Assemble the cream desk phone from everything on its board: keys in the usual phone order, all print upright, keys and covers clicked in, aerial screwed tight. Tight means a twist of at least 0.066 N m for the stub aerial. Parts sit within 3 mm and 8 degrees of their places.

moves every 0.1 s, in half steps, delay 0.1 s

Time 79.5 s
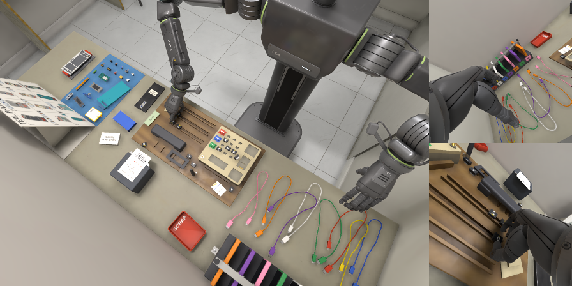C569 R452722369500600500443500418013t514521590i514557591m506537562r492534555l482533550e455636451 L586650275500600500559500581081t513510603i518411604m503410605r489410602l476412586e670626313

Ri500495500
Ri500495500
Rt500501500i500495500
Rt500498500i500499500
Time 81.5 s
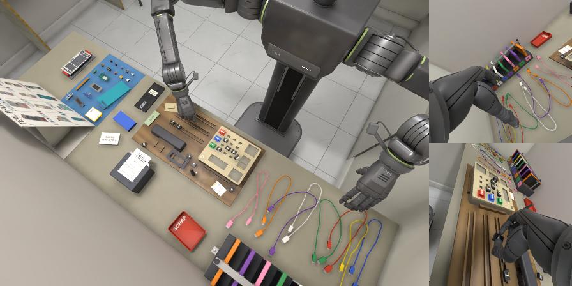C569 R471709359499600501543501410005t515526590i516550591m506537554r492535549l482534544e453631445 L586650275500600500559500581081t513510603i518411604m503410605r489410602l476412586e670626313

R585496458500386498500
R585498458500386498500
R587498458500388498500e509518363
R586498460500388498500e520514357
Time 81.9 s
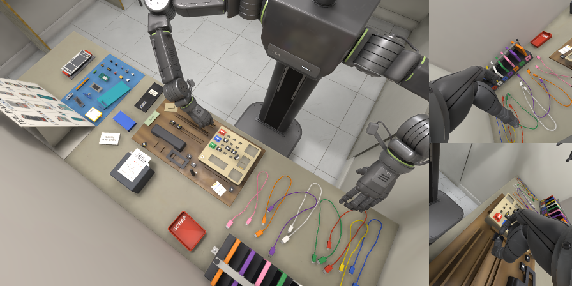C569 R483708353499600501585501447005t515526590i516550591m506537554r492535549l482534544e451633426 L586650275500600500559500581081t513510603i518411604m503410605r489410602l476412586e670626313

R586498460500388498500e533512352
R584498460500388498500e547508350
R584500460500390498500e561500349
R582500461500392500500e577478347
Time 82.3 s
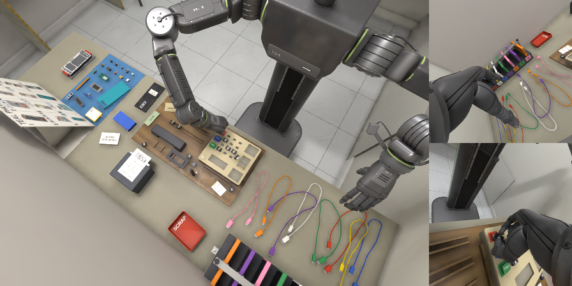C569 R499708345500600500598500517005t515526590i516550591m506537554r492535549l482534544e455635402 L586650275500600500559500581081t513510603i518411604m503410605r489410602l476412586e670626313

R574504464498400500500e589464355 Le500498498
R565508468498412500500e590462373
R545516479498434500500e574478411
R526520488500456500500e552492444
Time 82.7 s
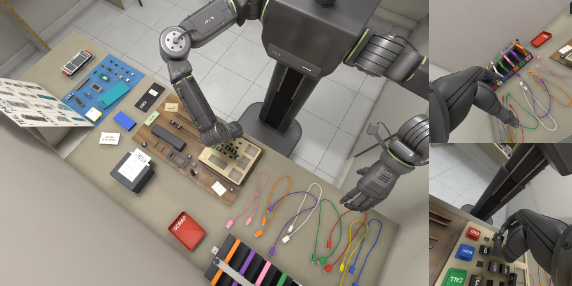C569 R510709339500600500576500565005t515526590i516550591m506537554r492535549l482534544e467631378 L586650275500600500559500581081t513510603i518411604m503410605r489410602l476412586e671626314

hold
R502508502500490500500
hold
hold
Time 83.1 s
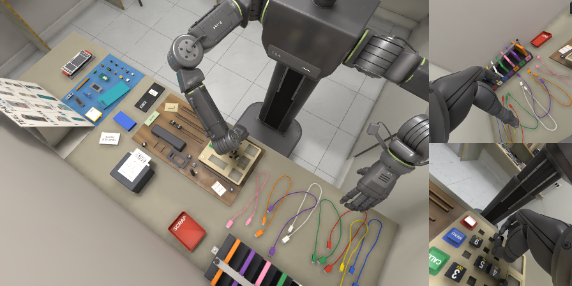C569 R515712336500600500557499582005t515526590i516550591m506537554r492535549l482534544e474630371 L586650275500600500559500581081t513510603i518411604m503410605r489410602l476412586e670626313

hold
R499502504503504504500
R498504509507508507500
R498510509
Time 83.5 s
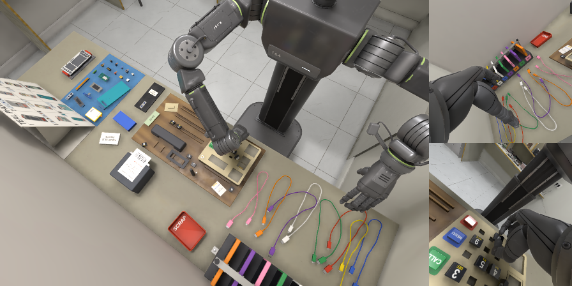C569 R515712336499600501558499582005t515526590i516550591m506537554r492535549l482534544e474630370 L586650275500600500559500581081t513510603i518411604m503410605r489410602l476412586e670626313

R497514507505504505500
R499516504
R498514502
R500510502
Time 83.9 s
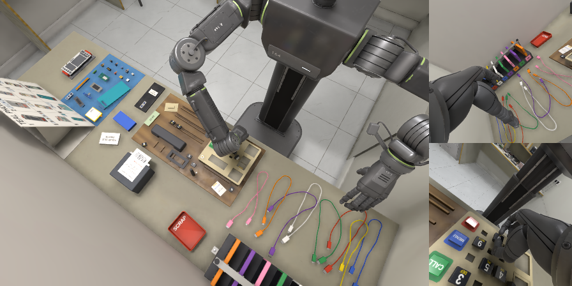C569 R514714337497600504560498580005t515526590i516550591m506537554r492535549l482534544e475631370 L586650275500600500559500581081t513510603i518411604m503410605r489410602l476412586e670626313

R498506502t501503499i500497499r500501499l500501500
Rt500501500i500499500r500501500l500501500
Rt500499500i500501500r500499500l500499500
Rt500498500i500502500r500499500l500499500
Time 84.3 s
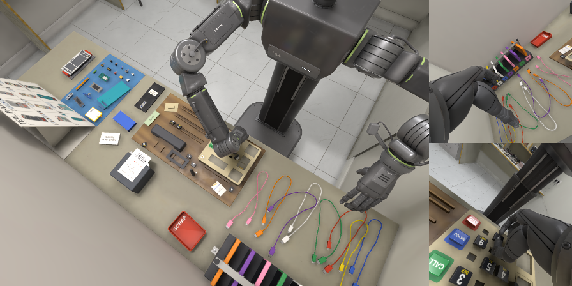C569 R514715337496600504560499580005t515526590i515550592m506537554r492535548l482535544e475633369 L586650275500600500559500581081t513510603i518411604m503410605r489410602l476412586e670626313

Rt500497500i500503500
Rt500497500i500506500m500500503r500500503l500500501
Rt500499500i499505500m500500505
Ri499503500m500499506l501499504
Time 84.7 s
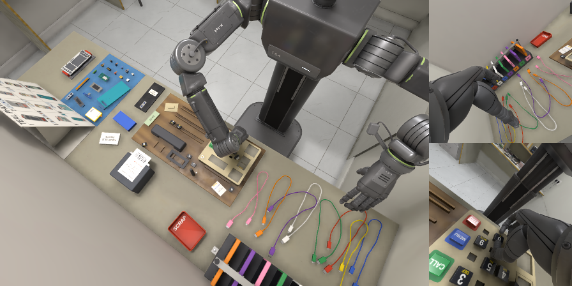C569 R514715337496600504560499580010t515523590i515554592m506537556r492534550l481534545e475633369 L586650275500600500559500581081t513510603i518411604m503410605r489410602l476412586e670626313

R501498504m499500505r500500502
R501488504
R500476502r500500502
R500454502m500500501l500500502e493470506
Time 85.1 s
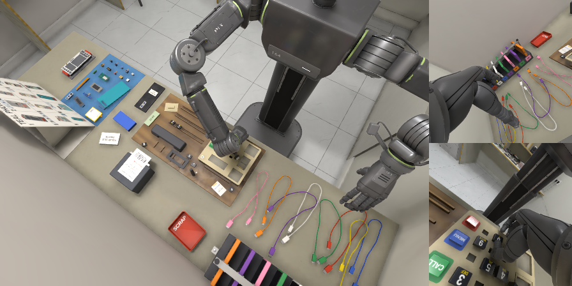C569 R514715337496600504560499580011t515523590i514556592m505537562r492534553l482533548e475632370 L586650275500600500559500581081t513510603i518411604m503410605r489410602l476412586e670626313

R500434502r500500502e493454507
R501416504e494438509
R498406502e500426508
R498404502r500500501e502426510
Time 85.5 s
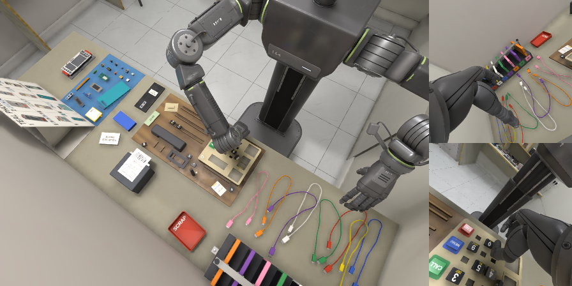C569 R514704337496600504560499580011t515523590i514556592m505536562r492534555l482533550e474626371 L586650275500600500559500581081t513510603i518411604m503410605r489410602l476412586e670626313

R498410502e504430511
R501430504e506444509
R501450504e507460505
R501472504e508474500
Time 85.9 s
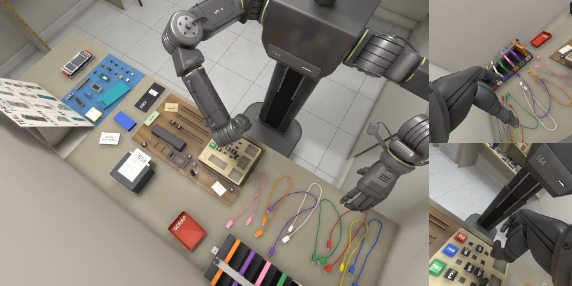C569 R514690337496600504560499580011t515523590i514556592m505536562r492534555l482533550e474614373 L586650275500600500559500581081t513510603i518411604m503410605r489410602l476412586e670626313

R498486502
hold
hold
hold
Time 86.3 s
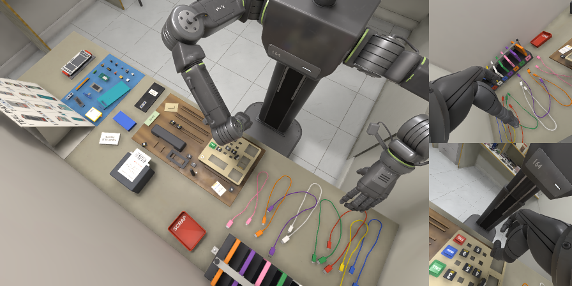C569 R514687337496600504560499580011t515523590i514556592m505536562r492534555l482533550e475610373 L586650275500600500559500581081t513510603i518411604m503410605r489410602l476412586e670626313

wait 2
R501500504498502500500
R497502505498508502500
R491508506496522509500e480514514
R485516505493540516500e465526528
R481520506490560520500e452532543
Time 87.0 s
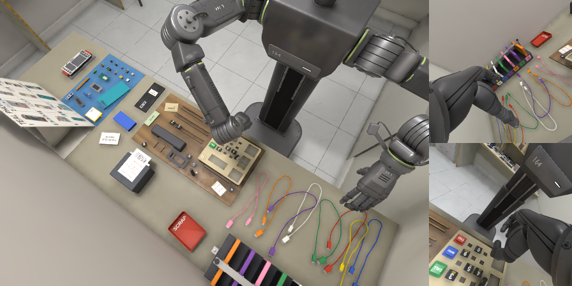C569 R514688337496600504562500579011t515523590i514556592m505536562r492534555l482533550e474610374 L586650275500600500559500581081t513510603i518411604m503410605r489410602l476412586e670626313

R477522507486578521500e442538557
R476520505486594519500e435544572
R478514502485608515500e434550585
R479506498483618508500e436552597
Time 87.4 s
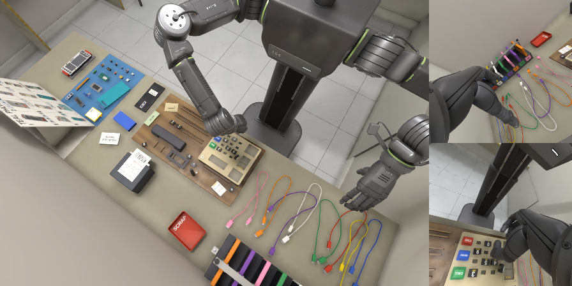C569 R510692338484599502588514546011t515523590i514556592m505536562r492534555l482533550e465616383 L586650275500600500559500581081t513510603i518411604m503410605r489410602l476412586e670626313

R481496496483620497500e442550604
R482486493483616487500e450546604
R482480493483606479500e461540598
R485476495485590477500e472532583
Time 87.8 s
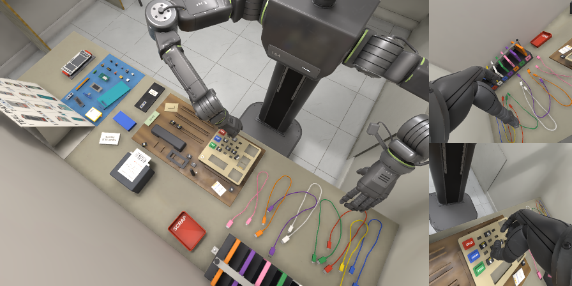C569 R507692337484599504597517480011t515523590i514556592m505536562r492534555l482533550e456624399 L586650275500600500559500581081t513510603i518411604m503410605r489410602l476412586e670626313

R487476497489570478500e481528567
R491478498492550481500
hold
R498492500497514495500
